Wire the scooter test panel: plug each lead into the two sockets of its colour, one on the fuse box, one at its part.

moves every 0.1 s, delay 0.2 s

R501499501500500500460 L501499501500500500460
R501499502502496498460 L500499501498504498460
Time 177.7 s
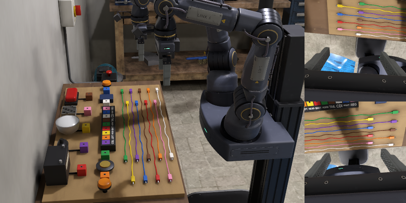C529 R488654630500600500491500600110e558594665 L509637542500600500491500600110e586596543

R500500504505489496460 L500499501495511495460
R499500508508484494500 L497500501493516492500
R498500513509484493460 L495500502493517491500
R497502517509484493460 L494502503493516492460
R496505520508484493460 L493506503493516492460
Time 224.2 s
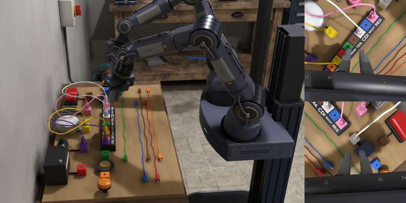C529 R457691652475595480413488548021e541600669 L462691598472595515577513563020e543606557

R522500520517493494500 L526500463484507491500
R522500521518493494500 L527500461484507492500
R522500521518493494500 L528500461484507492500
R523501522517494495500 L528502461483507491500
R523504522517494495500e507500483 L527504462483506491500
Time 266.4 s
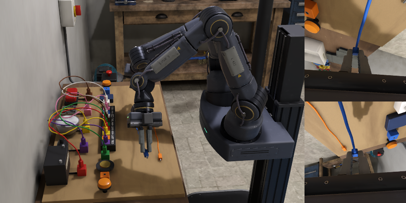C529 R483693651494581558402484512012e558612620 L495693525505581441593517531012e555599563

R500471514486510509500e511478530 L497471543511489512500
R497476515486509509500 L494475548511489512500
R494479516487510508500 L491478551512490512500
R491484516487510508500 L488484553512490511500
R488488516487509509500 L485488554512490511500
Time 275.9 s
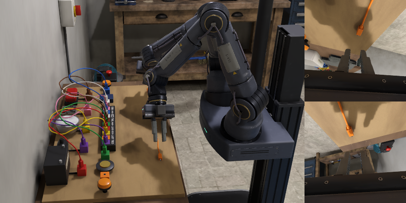C529 R495705681494574567401490502021e556612621 L507705549506574433597510520021e552600576

R501505500507494495500 L500505501494506494500
R501502500502498498500 L501501501
hold
hold
hold
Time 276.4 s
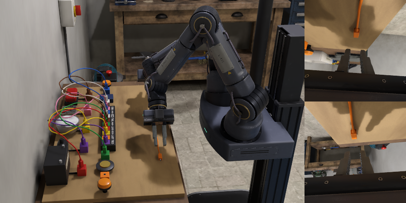C529 R495709681493565576400500492021e554621612 L507709548506565424600500509021e545605584

hold
R501499501
R501499502 L501500501
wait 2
L500499501
hold
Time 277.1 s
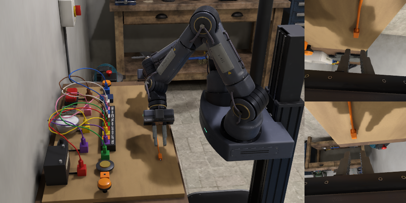C529 R495709682493565576400500492021e554620612 L507709549506565424600500509021e545605584

hold
Le496501492
Le494501485
R501503500e499506495 L501503500e492503486
R501514500e494513491 L501514500e487509498
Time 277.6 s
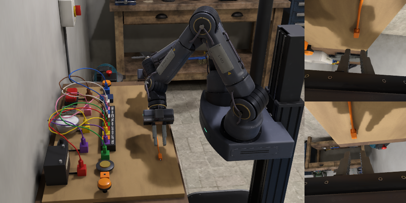C529 R495709682493565576400500492021e554620612 L507709549507565424600500509021e544605581

R501523499500499500500e489517491 L501523499
R500524500 L500523500
R501519500 L500518500e484513502
R501511500 L501511501500500500500e489509498
R501506499 L501506500
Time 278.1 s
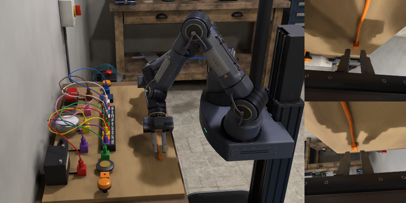C529 R495718681493565576400500491021e550627608 L507718548507565424600500509021e536610582

hold
hold
R501499501500500500479 L501499501500500500479
L501500501
Le497502495
hold
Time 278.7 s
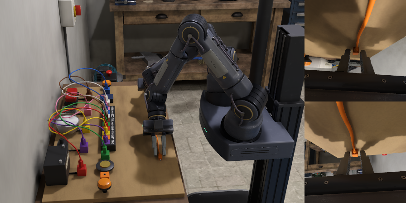C529 R495720681493565576400500491020e549629608 L507720548507565424600500509021e535611582

R501500500
L501499500
hold
hold
R501486500498502502500 L501485501502498502500
R502471499495504504500 L502470502504496504500
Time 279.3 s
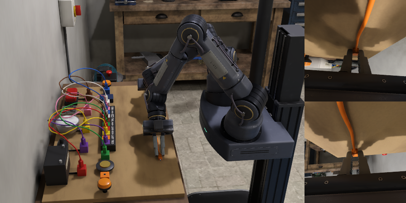C529 R495720681493564576400500491012e549629608 L507720548507565424600500509012e534611580

R504462497491507506500 L503462502507493507500
R504460495488509508500 L503459501510491509500
R504461490487510509500e527466528 L503460498512491511500
R504462484487510509500 L503462495512491511500
R505464476488510509500 L503465492511490511500
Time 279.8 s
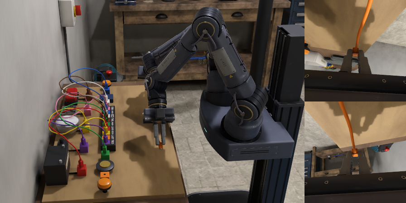C529 R496704679494574567401489503012e560611620 L508704549507574433598509520012e553599566

R505466470487511509500 L503466491511490511500
R505471463487511509500 L503470489511490511500
R504473458487511509500e527493508 L501472487512490511500
R501477453487510509500e521498502 L497477485512490511500
R496481450487510509500e514501499 L493481484511490510500
